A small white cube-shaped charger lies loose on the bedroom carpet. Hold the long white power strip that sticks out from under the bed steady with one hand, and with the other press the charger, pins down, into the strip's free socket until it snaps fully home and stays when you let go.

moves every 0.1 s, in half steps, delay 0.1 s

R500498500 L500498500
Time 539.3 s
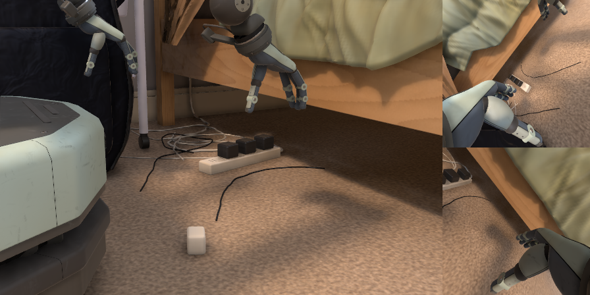C515 R521537470500600499587501549081t513490603i518589604m503590605r489590602e489437412 L440525509500600499413500451081t513510603i518411604m503411605r489410602e407408508

hold
Li501500500r500509501
Lm501500500r500536496
Li502500500m502500500r502554473
Lr502544457
Lr502520462
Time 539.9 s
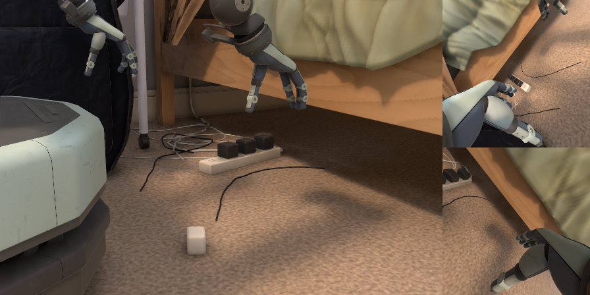C515 R521537470500600499587501550081t513490603i518589604m503590605r489590602e489437412 L440525509500600499413500451081t513510603i519411604m505411605r490458588e407408508

hold
Lr500501494
Lr500499496
Rt506503501i500503499m500501500
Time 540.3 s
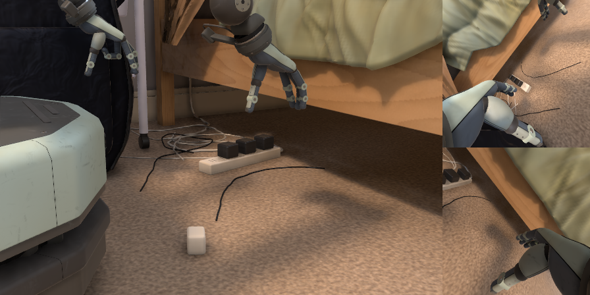C515 R521537470500600499587501550081t513490603i518589604m503590605r489590602e489437412 L440525509500600499413500451081t513511603i520411604m505411605r491467559e407408508

Rt531522501i501508497m500508499r500503499
Rt549548489i503521488m500521494r499511496
Rt542569472i504526481m500528489r497523487
Rt509575461i504523481m500525486r496526483
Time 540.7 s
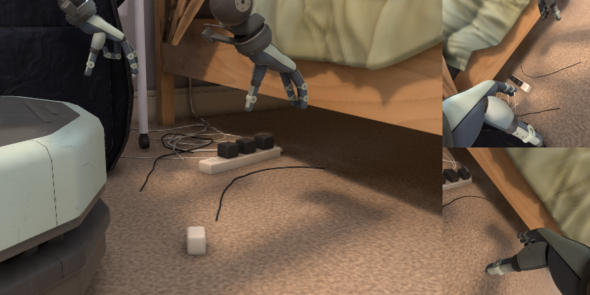C515 R521537470500600499587501550077t543509604i519598600m503599604r489594601e489437412 L440525509500600499413500451081t513511603i520411604m505411605r491466556e407408508

Rt488553469i502512488m500518487
Ri501506493m501510491
Rm501505495r499504496
Rt494504498
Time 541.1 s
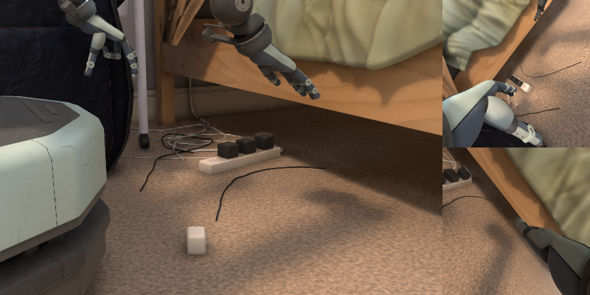C515 R521537470500600499587501550027t554582565i522617585m503627588r485619585e489437412 L440525509500600499413500451081t513511603i520411604m505411605r491466556e407408508

R499504499t495503499m500501499 L499504499
R499516499e500520500 L499516499e503520500
R500532500t498501500e500536500 L500532500e501534499
R500546500t499501499r500500499e501548501 L500546500e503548503
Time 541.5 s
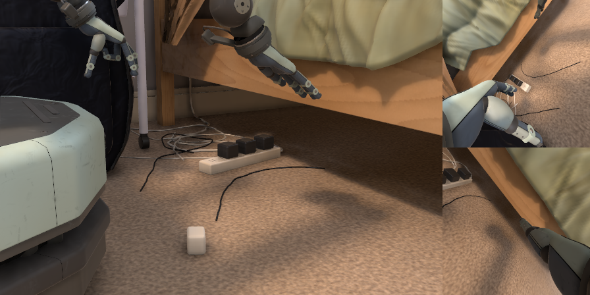C515 R521539470500600499587500550024t547587563i522618585m504629586r485622582e489439412 L440526509501600499413500451081t513511603i520411604m505411605r491466556e408410509

R500550500e501550501 L500550500e505552509
R499544499r500500499e501546501 L499544499e504548504
R500538497e500542500 L499538499e501540499
R501536499e500542500 L499536499e501540499
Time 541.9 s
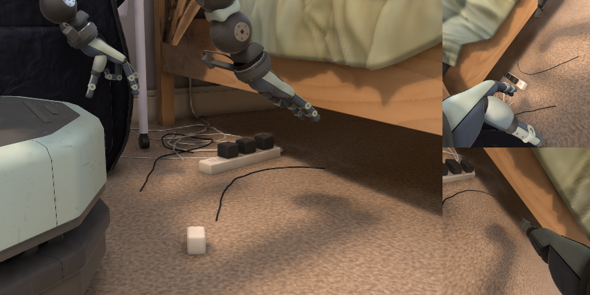C515 R521549470499600499587501550023t546587562i522618585m504629586r485622581e489449412 L440537509500600499413500451081t513511603i520411604m505411605r491466556e408421510

R500538500e500542500 L500538500e501540499
R500532500r500500501e500538500 L501532499e499536496
R500522500e499528499 L501522499e496524490
L499508499e497510491
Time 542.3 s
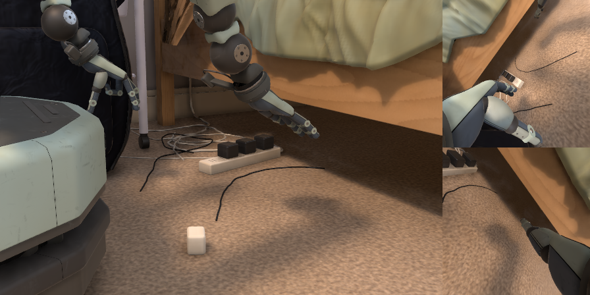C515 R521558470500600499587501550023t546587562i522618585m504629586r485622581e489459412 L441546509500600499413500451081t513511603i520411604m505411605r491466556e408430509

hold
hold
hold
hold
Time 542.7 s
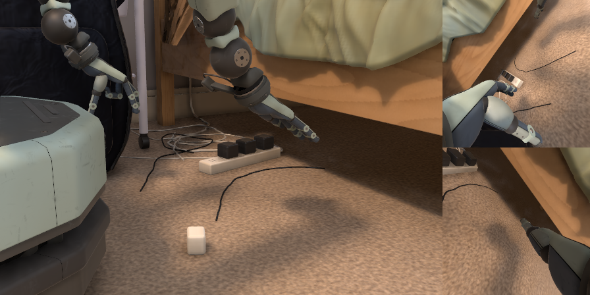C515 R521559470500600499587501549023t546587562i522618585m504629586r485622582e489459412 L440546509500600499413500451081t513511603i520411604m505411605r491466556e407430508

R506506489503492497500 L510504507500490500500
R517514478506484494500 L521510516500476497500
R533524463509472489500 L536518526499460496500
R541530450513460485500 L547524535496448493500e595524443
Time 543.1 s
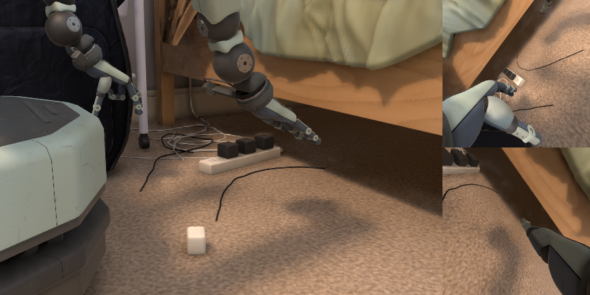C515 R523560468502600501584498555023t546587562i522618585m504629586r485622582e491459409 L442547511501600499418500443081t513511603i520411604m505411605r491466556e413431505

R547536442516456485500 L558528541496440493500e583536451
R549536439517456483500 L564530547496430493500e576546452
R541530450516464488500 L567530547497426491500e570552458
R528518468512474492500 L565530548497426491500e554558476
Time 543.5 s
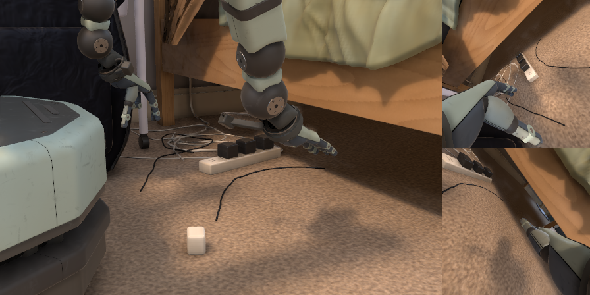C515 R534569455512598515559481578023t546587562i522618585m504629586r485622582e501467393 L457555521507600498456501410081t513511603i520411604m505411605r491466556e435441492

R515508483506486494500 L564532550499426490500e546564487
L564534550500426492500
L564532550502426490500
L565532548504426490500
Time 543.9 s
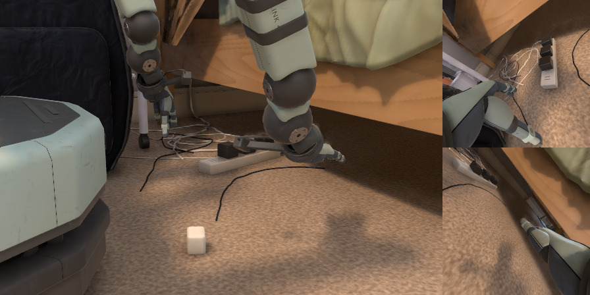C515 R537571452513597520551476582023t546587562i522618585m504629586r485622582e503469391 L469561530512599501503501400081t513511603i520411604m505411605r491466556e442451490

L557528542504436493500
L549524536503444494500
L542520535502452493500
L533516526503462494500
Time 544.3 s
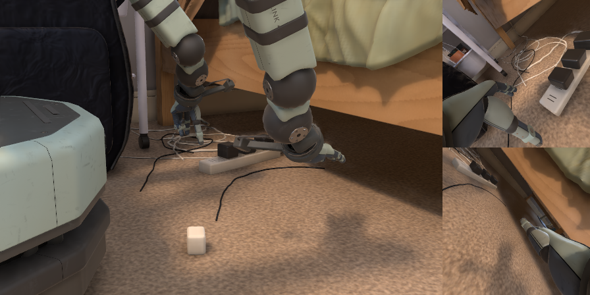C515 R537571452513597520551476582023t546587562i522618585m504629586r485622582e503469391 L482567540515598510550501413081t513511603i520411604m505411605r491466556e448471489

L525510518503474494500
L515502507502488496500
hold
hold
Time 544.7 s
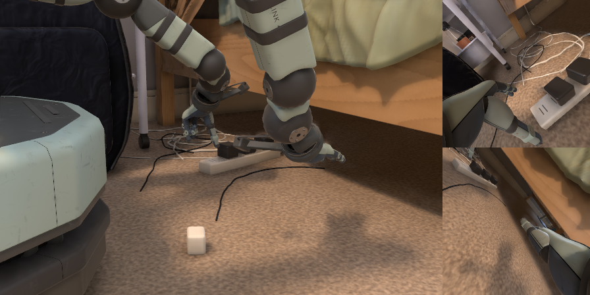C515 R537571452513597520551476582023t546587562i522618585m504629586r485622582e503469391 L488570544516598514567500426081t513511603i520411604m505411605r491466556e449487486

hold
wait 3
L497496500
hold
hold
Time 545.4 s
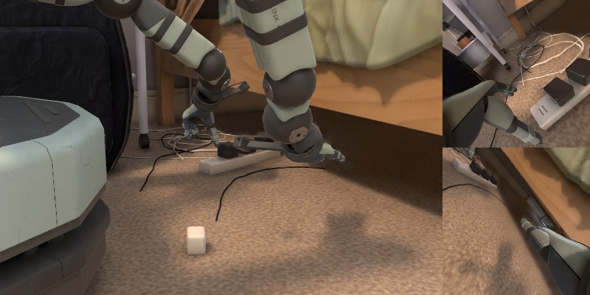C515 R537571452513597520551476582023t546587562i522618585m504629586r485622582e503469391 L488570544516598514567500426081t513511603i520411604m505411605r491466556e449487486

L500500500i500501501
L504510504t500497501i500506501m500504500
L510524507t500493501i500507501m500507500
L512540510t500490501i500504500m500510500
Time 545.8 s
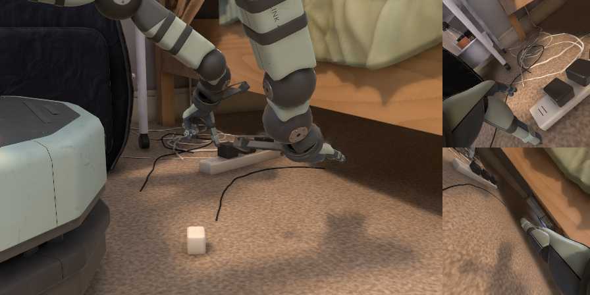C515 R537571452513597520551476582023t546587562i522618585m504629586r485622582e503469391 L489572545516598514567500426081t513509604i520416606m505413605r491466556e449493485

L515548510t500494500i500499499m500505500
L511548503t500496500i500497498m500504500
L506540500501502499500i500496498m500502500
L501528501500502497500i501496498
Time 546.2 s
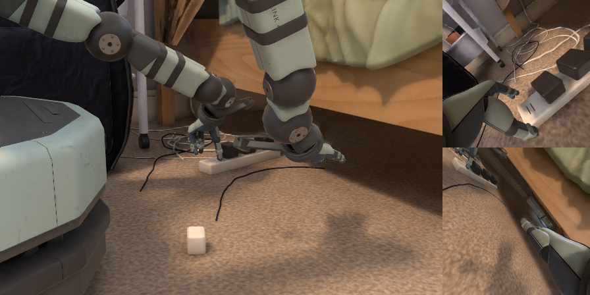C515 R537571452513597520551476582023t546587562i522618585m504629586r485622582e503469391 L491582546515598514567500425067t513501604i519421607m505420605r491466556e443510485

L499518499i501496498
L497508500t500494501i500495499m500503500
Lt501478499i500503500m500510499r500500498
Lt500501500i500496499m500499500r500500499
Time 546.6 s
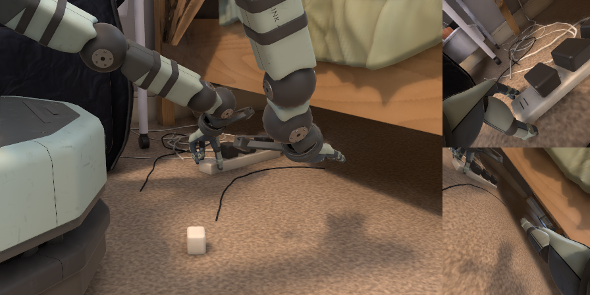C515 R537571452513597520551476582023t546587562i522618585m504629586r485622582e503469391 L491586546516598514566500425065t513499605i520420607m505422605r491466556e441512486

L500496500i500498498m500497500
Li500498498r500500501
Li500501499
Li500504500
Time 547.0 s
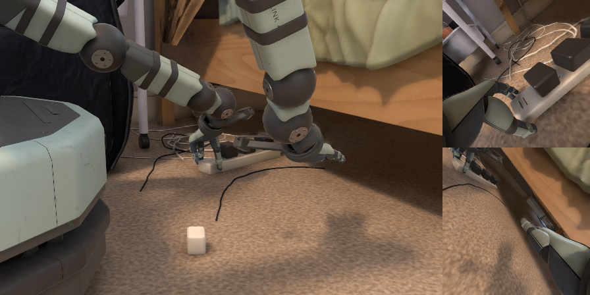C515 R537571452513597520551476582023t546587562i522618585m504629586r485622582e503469391 L492586546516598514566500425066t513499605i520419605m505422605r491466555e441512486

Lt500501500i500505500
Lt500501500i500505500
Lt500501500i500504500
Lt500501500i500505500
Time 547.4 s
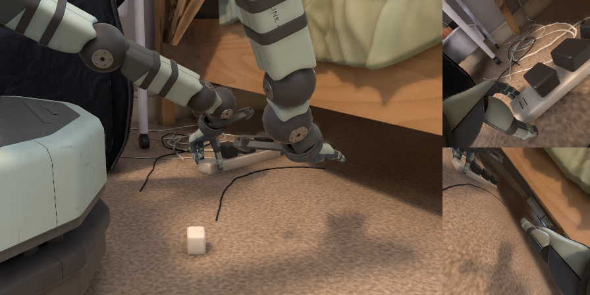C515 R537571452513597520551476582023t546587562i522618585m504629586r485622582e503469391 L492585546516598514566500425065t513500605i520424605m505422605r491466555e441512486

Li500505500
Lt500501500i500505500
Lt500499500i500501500m500501500
Lt500491501i500504500m500505500r500500499
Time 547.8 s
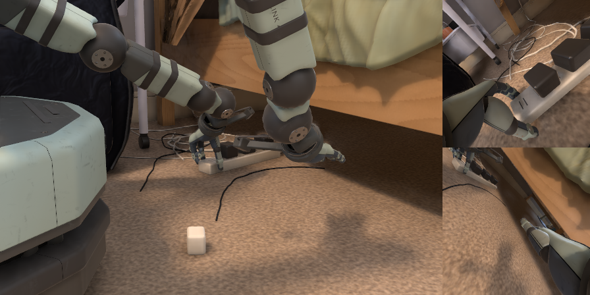C515 R537571452513597520551476582023t546587562i522618585m504629586r485622582e503469391 L491585546516598514566500425063t513501605i520429605m505422605r491466555e441512486

Lt501481500i500508499m500509499r500500497
Lt501474499i499513499m500513499
Lt501479498
L497498497t501478495i499516497m500511498r500500498
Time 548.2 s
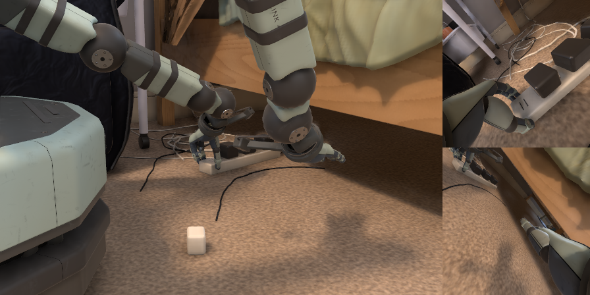C515 R537571452513597520551476582023t546587562i522618585m504629586r485622582e503469391 L492586546516598514566500425045t513489606i520432605m505431605r491466553e441512486

L497498489500496500500r500500498
L496496476500492500500t501478495i499517497m500511498r500500498e512490483
L497496459500488500500t501477495r500500498e520484472
L497496448500486500500i499515498m499509498r500499498
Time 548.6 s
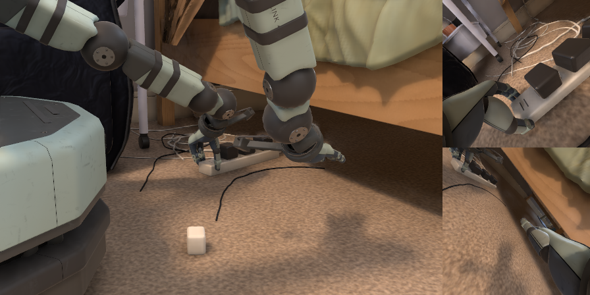C515 R537571452513597520551476582023t546587562i522618585m504629586r485622582e503469391 L491586541515598515570500429045t513490605i520434605m506433605r491466550e444510483

L498496455500488500500
L498496469500490500500r500499498
L496496484
L497496494
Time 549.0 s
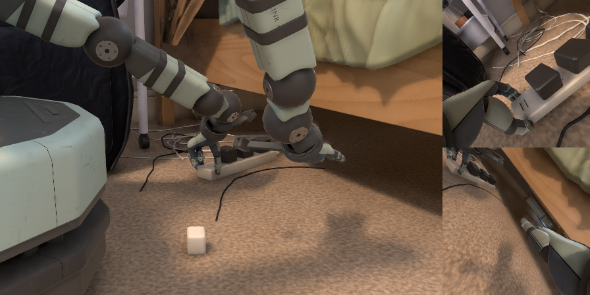C515 R537571452513597520551476582023t546587562i522618585m504629586r485622582e503469391 L491586534514598516575500434044t512491605i520434605m505433605r491465548e446509479

Lt504476495r500499499
hold
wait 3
L499494499
hold
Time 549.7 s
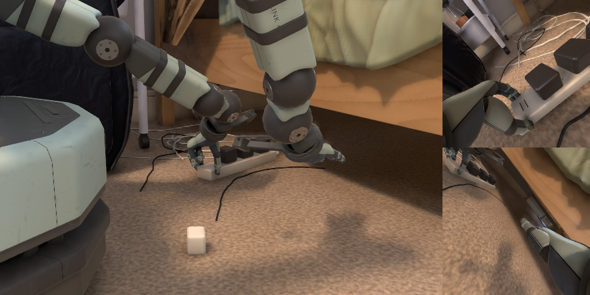C515 R537571452513597520551476582023t546587562i522618585m504629586r485622582e503469391 L491585534514598516575500434044t512491604i520434605m505433605r491464547e446508478

hold
Lt505476496
hold
Lt502487499i499507499m500505499
L499498501499500501500t499500500i500499500m500500501
Lm500499500
